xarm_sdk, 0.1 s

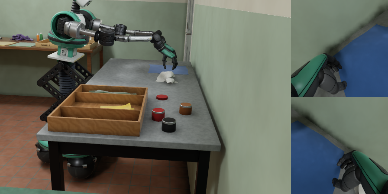R 737 -108 883, 0 5 -100, 100 -1 0, 38, tips 15 20 124, 21 73 125, 4 73 125, -13 74 122, -28 75 109. L 737 129 880, -1 -6 -100, -100 1 1, 38, tips 15 -20 125, 21 -73 126, 4 -73 126, -12 -74 122, -27 -76 109. Base. Camera 716 -2116 1325, -6 95 -32, 100 8 3
right.set_servo_cartesian([736.5, -107.7, 883.2, 179.9, -3.1, 89.5])
right.set_gripper_position(336)
right.move_thumb(15.2, 20.2, 124.2)
right.move_index(21.3, 73.1, 125.3)
right.move_middle(4.1, 73.1, 125.5)
right.move_ring(-12.7, 73.7, 121.6)
right.move_little(-27.6, 75.4, 109.5)
left.set_servo_cartesian([736.7, 128.5, 879.9, 179.6, -3.7, -90.6])
left.set_gripper_position(336)
left.move_thumb(15.2, -20.3, 124.5)
left.move_index(20.9, -73.4, 125.5)
left.move_middle(4.4, -73.2, 125.7)
left.move_ring(-12.5, -73.7, 121.7)
left.move_little(-27.3, -75.7, 109.2)
base.move(0.0, 0.0, 0.0)

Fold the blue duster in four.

right.set_servo_cartesian([733.6, -108.0, 869.2, 179.9, -3.2, 89.5])
right.set_gripper_position(334)
right.move_thumb(15.3, 20.0, 124.2)
right.move_index(21.3, 72.7, 125.2)
right.move_little(-27.5, 75.5, 109.5)
left.set_servo_cartesian([732.6, 128.0, 866.4, 179.6, -3.8, -90.6])
left.set_gripper_position(338)
left.move_thumb(15.3, -20.1, 124.5)
left.move_ring(-12.4, -73.1, 121.6)
left.move_little(-27.4, -76.2, 109.2)
base.move(0.0, 0.1, 0.0)
